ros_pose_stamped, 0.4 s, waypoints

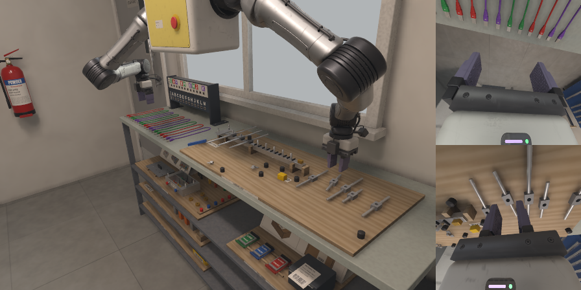R 256 -421 883, 0 0 -100, -2 -100 0, 30. L 39 569 991, 0 0 -100, 0 -100 0, 94. Base. Camera -559 -888 1337, 54 75 -38, 80 -60 -6
right_pose: {position: {x: 0.2561, y: -0.4206, z: 0.8827}, orientation: {x: -1.000, y: 0.011, z: 0.000, w: 0.001}}
right_gripper: {position: 0.0300}
left_pose: {position: {x: 0.0391, y: 0.5690, z: 0.9910}, orientation: {x: 1.000, y: 0.000, z: 0.001, w: 0.000}}
left_gripper: {position: 0.0940}
base: {forward: 0.0000, left: 0.0000, turn_left: 0.000}

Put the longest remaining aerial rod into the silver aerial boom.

right_pose: {position: {x: 0.2578, y: -0.4650, z: 0.8764}, orientation: {x: -1.000, y: 0.011, z: 0.000, w: 0.001}}
left_pose: {position: {x: 0.0391, y: 0.5693, z: 0.9910}, orientation: {x: 1.000, y: 0.000, z: 0.000, w: 0.000}}
base: {forward: 0.0000, left: -0.0001, turn_left: 0.000}
